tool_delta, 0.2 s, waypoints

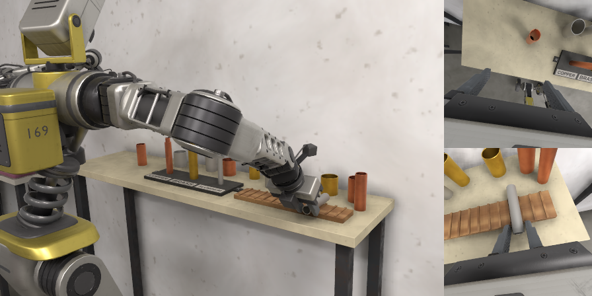R 191 368 918, 42 74 52, 78 0 -62, 31. L -411 201 1409, 11 98 14, 78 0 -62, 110. Base. Camera 393, -1 22 97, 100 4 0

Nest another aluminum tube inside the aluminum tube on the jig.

R500500500500500500469
